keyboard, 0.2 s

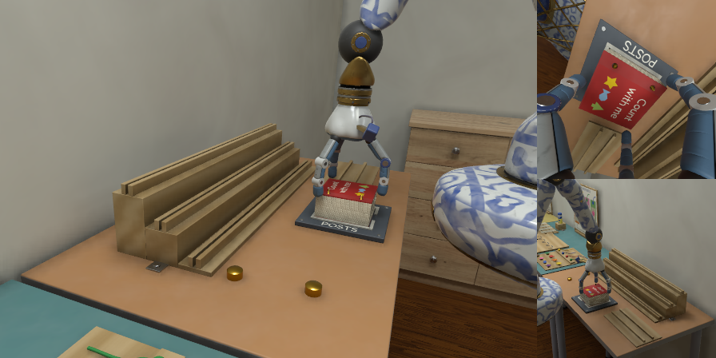R 155 229 689, 0 100 0, -93 0 36, 123, tips 0 -70 146, 60 34 147, -60 35 147. Base. Camera 301, 1 31 95, 100 -5 0

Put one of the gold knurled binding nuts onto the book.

> a18 r16 s21 q11 x13 thumb 0 9 0 index -7 -4 0 middle 7 -3 0
